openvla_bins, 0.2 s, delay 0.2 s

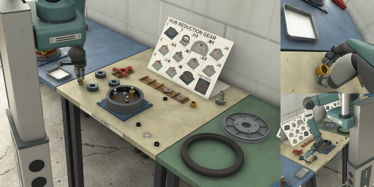R -303 -70 2063, -1 84 54, 3 -53 84, 33, tips 15 22 124, 24 71 125, 7 71 125. Base. Camera 1084, 3 -84 -54

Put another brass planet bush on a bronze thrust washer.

128 128 128 128 128 128 67 128 131 128 128 125 128 128 124 128 128 128 128
